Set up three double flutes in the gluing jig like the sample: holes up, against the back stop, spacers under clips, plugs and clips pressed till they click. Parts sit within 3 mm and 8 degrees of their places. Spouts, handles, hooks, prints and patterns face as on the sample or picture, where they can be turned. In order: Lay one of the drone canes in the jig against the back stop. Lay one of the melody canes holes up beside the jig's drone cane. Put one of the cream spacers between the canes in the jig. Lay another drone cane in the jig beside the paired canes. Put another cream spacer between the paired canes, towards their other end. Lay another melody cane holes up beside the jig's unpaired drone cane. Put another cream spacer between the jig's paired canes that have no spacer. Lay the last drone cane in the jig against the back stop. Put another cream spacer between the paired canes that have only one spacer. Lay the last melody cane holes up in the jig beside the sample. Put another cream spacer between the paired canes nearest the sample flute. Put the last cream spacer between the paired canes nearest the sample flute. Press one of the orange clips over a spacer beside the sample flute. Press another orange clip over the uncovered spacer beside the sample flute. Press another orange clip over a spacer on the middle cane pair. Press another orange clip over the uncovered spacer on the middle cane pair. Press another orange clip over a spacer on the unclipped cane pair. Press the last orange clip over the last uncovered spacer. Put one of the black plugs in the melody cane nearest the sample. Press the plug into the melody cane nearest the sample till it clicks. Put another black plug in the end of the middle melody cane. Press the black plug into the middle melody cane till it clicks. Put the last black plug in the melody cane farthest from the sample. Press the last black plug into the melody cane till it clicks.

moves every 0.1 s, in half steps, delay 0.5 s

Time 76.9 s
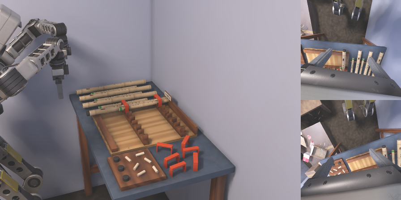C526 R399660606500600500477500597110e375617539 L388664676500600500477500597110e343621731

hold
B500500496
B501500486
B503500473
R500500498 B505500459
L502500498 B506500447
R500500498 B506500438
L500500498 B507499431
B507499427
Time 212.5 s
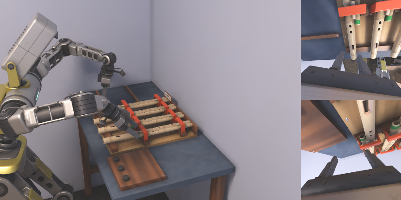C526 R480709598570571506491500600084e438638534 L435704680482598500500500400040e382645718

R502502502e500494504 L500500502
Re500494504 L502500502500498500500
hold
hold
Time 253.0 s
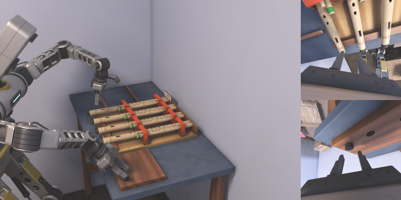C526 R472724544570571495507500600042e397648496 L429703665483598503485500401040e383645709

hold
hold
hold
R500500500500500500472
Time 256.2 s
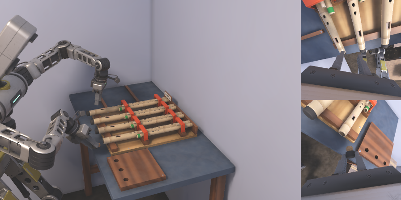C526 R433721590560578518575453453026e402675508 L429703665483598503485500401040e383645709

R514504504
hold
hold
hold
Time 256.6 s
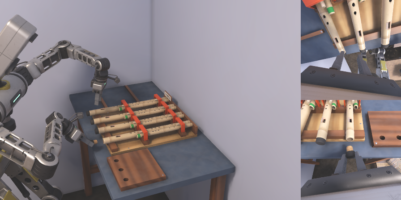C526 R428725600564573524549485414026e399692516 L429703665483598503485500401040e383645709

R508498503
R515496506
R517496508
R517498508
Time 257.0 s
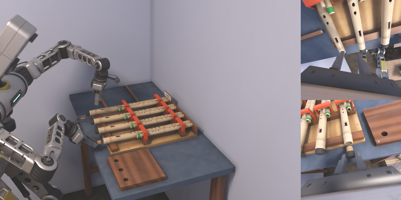C526 R432726603566570525536500407026e398695517 L429704665483598503485500401040e383645709

R517500508
R515500506
R512500503
hold
hold
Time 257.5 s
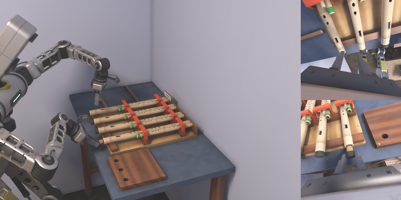C526 R435726603566570525536499407026e399695518 L429704665483598503485500401040e383645709

hold
hold
hold
R502500500500500500500
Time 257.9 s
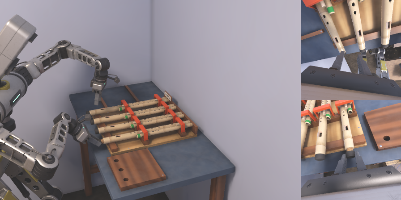C526 R437726604566571525536500407026e399694519 L429703665483598503485500401040e383645709

hold
hold
hold
R500500500
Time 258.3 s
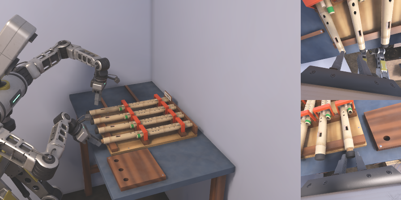C526 R437726604566571525536500407026e399694519 L429703665483598503485500401040e383645709

hold
hold
hold
R500500500500500500512
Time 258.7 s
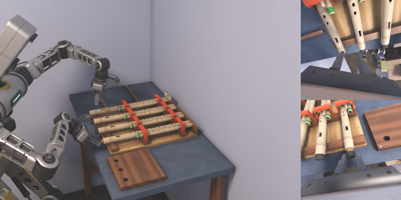C526 R437726604566571525536500407026e399694519 L429703665483598503485500401040e383645709

hold
hold
hold
hold
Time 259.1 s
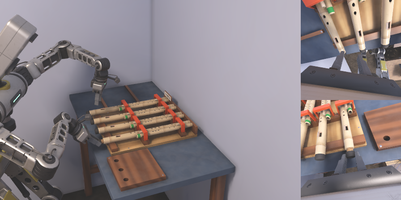C526 R437726604566571525536500407026e399694519 L429703665483598503485500401040e383645709

R494502497
R489504495
R483504492
R479502490502502500500
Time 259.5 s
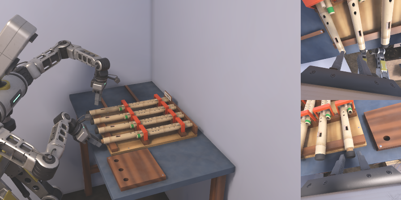C526 R437726604566571525536500407038e399694519 L429703665483598503485500401040e383645709

R486500484
R501500476500500500500
R513500475
R518500480
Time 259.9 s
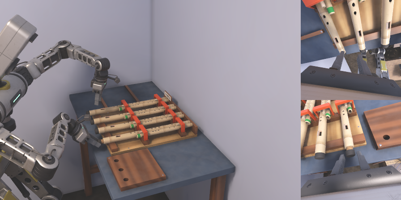C526 R435726604566571525536500407038e399695518 L429703665483598503485500401040e383645709

R519500490
R522500501
R529498507
R541494509
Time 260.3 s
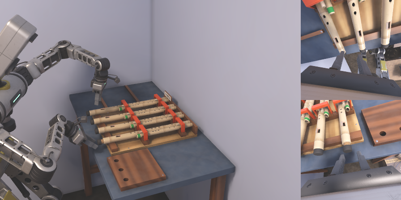C526 R433727600566571525536500407038e397695515 L429703665483598503485500401040e383645709

R543492507
R547490507
R549490508
hold
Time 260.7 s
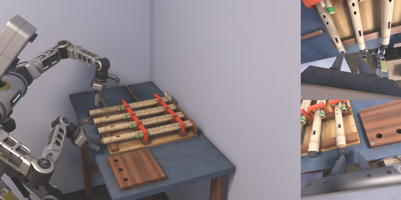C526 R436727598565571526536500407038e397694512 L429703665483598503485500401040e383645709

R534492504
R510496499
R500500500
R500502502
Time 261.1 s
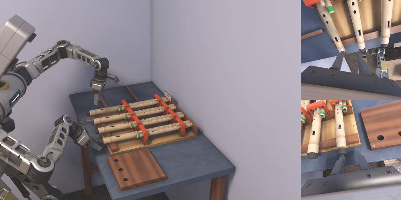C526 R438727598562574526539500408038e397693513 L429703664483598503485501401040e383645708

hold
hold
hold
hold
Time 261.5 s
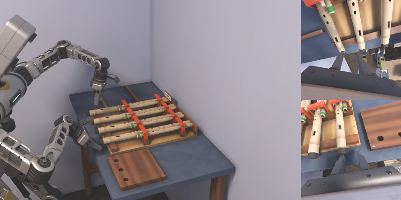C526 R438726598563573527539500408038e397693512 L429703665483598503485500401040e383645709

hold
R504500500
R508500503
R524496505e509488505
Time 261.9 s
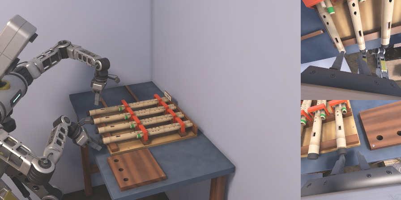C526 R437727598565571526536500407038e397694512 L429703665483598503485500401040e383645709

R542494507
R551490508
R549492508
R552490506
R546492503
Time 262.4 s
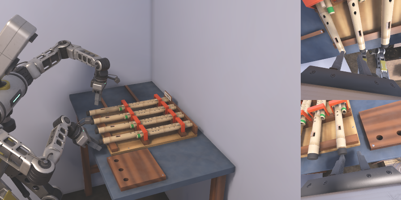C526 R437727598565571526536500407038e397694513 L429703665483598503485500401040e383645709

R522496501
R498500496
R492504497
hold
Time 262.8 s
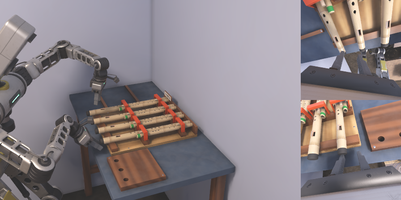C526 R438727599562574527539500408038e398692513 L429703664483598503485501401040e383645709

hold
hold
hold
hold
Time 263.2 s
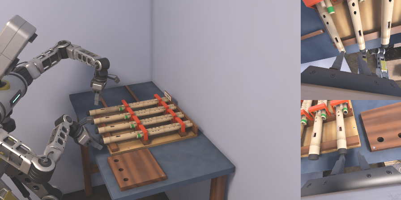C526 R438726599563572527539500408038e398693512 L429703665483598503485500401040e383645709

R487496494500500500503
R475488491
R477462491
R485436494
R485422494
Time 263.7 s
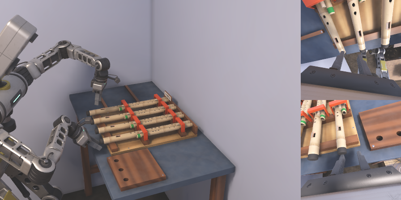C526 R438726598566571525536500407038e397694513 L429703665483598503485500401040e383645709

R479424492e518462502
R473456489
R473490489
R483504494
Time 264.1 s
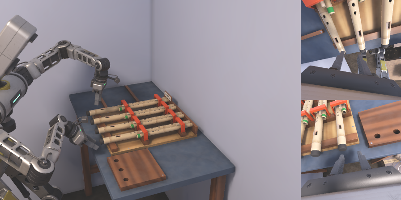C526 R434723597566571525536500407041e397693511 L429703665483598503485500401040e383645709

hold
R498500500
hold
hold
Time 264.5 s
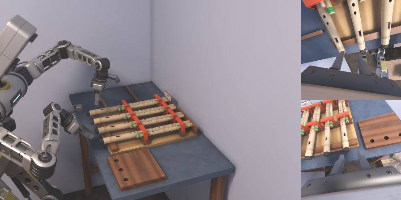C526 R429709595566571526536500407041e400687511 L429703665483598503485500401040e383645709

hold
hold
hold
hold
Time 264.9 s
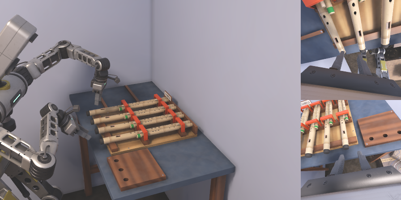C526 R427709594566571525536500407041e400687511 L429704665483598503485500401040e383645709

hold
hold
hold
hold
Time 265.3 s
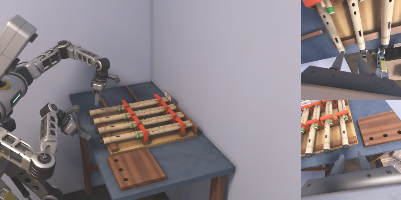C526 R427709594566571525536500407041e400687511 L429703665483598503485500401040e383645709

hold
hold
hold
hold
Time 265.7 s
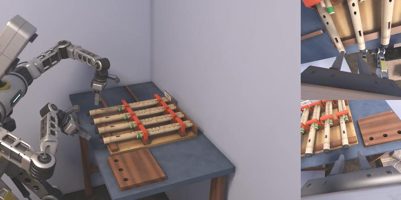C526 R427709594566571525536500407041e400687511 L429703665483598503485500401040e383645709

done
